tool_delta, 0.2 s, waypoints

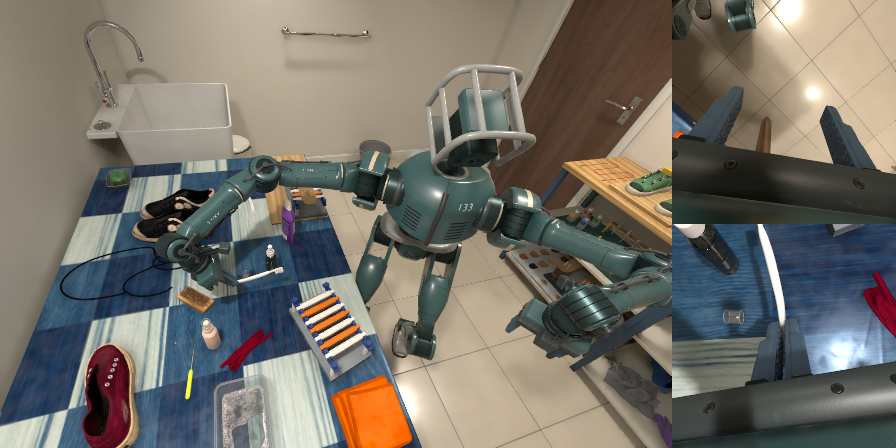R -221 751 518, 50 85 19, 42 -5 -91, 5. L 491 606 309, 16 97 20, 78 0 -63, 77. Base. Camera 1594, 7 69 72, 100 -10 0

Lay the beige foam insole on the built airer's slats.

R482486523504500502495 L500500500 B500500500
